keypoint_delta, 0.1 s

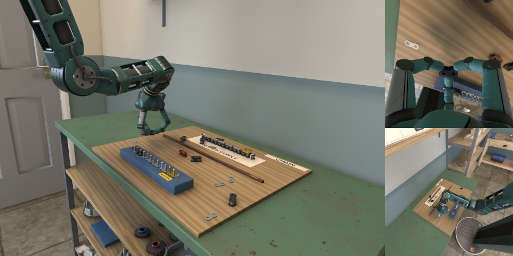R -139 300 881, 0 100 1, 63 0 -78, 23, tips 0 -20 136, 17 10 136, -17 10 136. Base. Camera 368, 1 30 96, 100 -3 0

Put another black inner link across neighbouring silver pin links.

R511501441513501490488500509t500502499i497498498m503498498 B500500500
